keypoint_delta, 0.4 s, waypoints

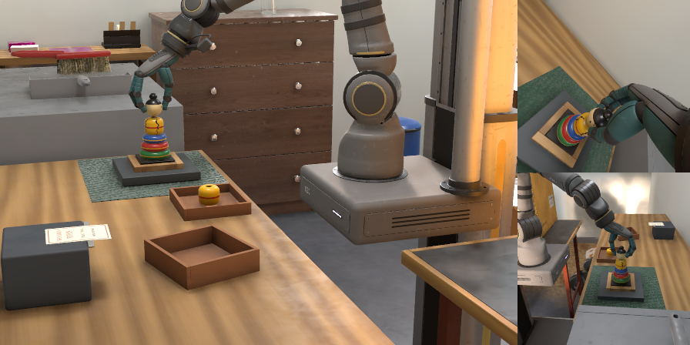R -213 306 1577, 1 100 1, -96 2 -27, 28, tips 13 19 104, 20 60 105, 5 60 105. Base. Camera 449, 0 27 96, 100 0 0

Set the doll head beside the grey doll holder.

R500500500463501515531499479t502517496i499490498m500491497 B500500500
